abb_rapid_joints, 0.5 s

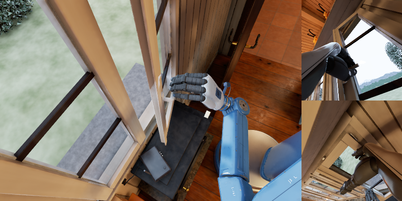R joints 122 44 -70 131 -116 61 -22, 525 71 1955, 22 97 -13, 97 -23 -7, 136, tips 21 -15 175, 30 148 177, 6 149 178, -18 150 173, -40 147 146. L joints 38 62 -83 133 103 98 -79, 619 313 1449, 96 29 -7, -6 -6 -100, 4, tips 22 -49 176, 29 -73 177, 6 -75 178, -18 -79 172, -39 -75 155. Torso joints 747. Camera 422 690 2086, 33 -36 -87, -85 -52 -11
T_ROB_R: MoveAbsJ [122.4,43.9,-69.8,130.6,-115.7,60.8,-21.7], vmax, fine, tool0;
T_ROB_R: g_MoveTo 136.3;
T_ROB_R: Set_thumb [21.2,-15.5,175.3];
T_ROB_R: Set_index [29.9,148.4,177.0];
T_ROB_R: Set_middle [5.6,149.1,178.0];
T_ROB_R: Set_ring [-17.8,149.7,172.7];
T_ROB_R: Set_little [-39.9,147.0,145.9];
T_ROB_L: MoveAbsJ [38.1,62.1,-82.6,133.3,103.3,98.1,-79.1], vmax, fine, tool0;
T_ROB_L: g_MoveTo 3.6;
T_ROB_L: Set_thumb [21.6,-49.2,176.0];
T_ROB_L: Set_index [29.2,-73.5,177.5];
T_ROB_L: Set_middle [6.0,-74.8,177.5];
T_ROB_L: Set_ring [-17.5,-79.0,172.3];
T_ROB_L: Set_little [-38.9,-75.4,155.2];
Set_torso [747.3];

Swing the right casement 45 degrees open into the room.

T_ROB_R: MoveAbsJ [122.5,43.8,-69.8,130.6,-115.7,60.9,-21.7], vmax, fine, tool0;
T_ROB_L: MoveAbsJ [29.7,42.3,-80.2,134.8,85.6,114.6,-111.3], vmax, fine, tool0;
T_ROB_L: g_MoveTo 0.0;
T_ROB_L: Set_thumb [25.1,-76.5,165.9];
T_ROB_L: Set_index [28.2,-59.8,171.6];
T_ROB_L: Set_middle [6.7,-67.7,173.6];
T_ROB_L: Set_ring [-17.0,-75.1,170.7];
T_ROB_L: Set_little [-38.4,-72.9,154.4];
